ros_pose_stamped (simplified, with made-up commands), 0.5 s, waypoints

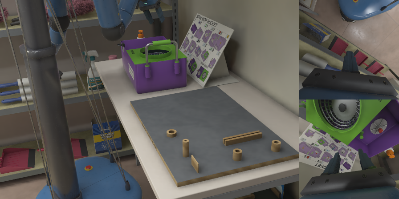R 473 -67 1094, 38 -7 -92, -34 92 -21, 56. L 73 431 671, 0 0 -100, -100 -3 0, 0. Base. Camera -608 -1446 1487, 53 73 -43, 79 -61 -6
right_pose: {position: {x: 0.4729, y: -0.0671, z: 1.0939}, orientation: {x: -0.192, y: 0.961, z: -0.072, w: 0.186}}
right_gripper: {position: 0.0564}
left_pose: {position: {x: 0.0730, y: 0.4313, z: 0.6711}, orientation: {x: -0.718, y: 0.697, z: 0.001, w: 0.001}}
left_gripper: {position: 0.0000}
base: {forward: 0.0000, left: 0.0000, turn_left: 0.000}

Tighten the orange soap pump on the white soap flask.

right_pose: {position: {x: 0.5053, y: 0.0452, z: 1.0537}, orientation: {x: -0.458, y: 0.881, z: -0.054, w: 0.103}}
left_pose: {position: {x: 0.0730, y: 0.4314, z: 0.6710}, orientation: {x: -0.718, y: 0.697, z: 0.001, w: 0.000}}
base: {forward: 0.0001, left: 0.0001, turn_left: 0.000}
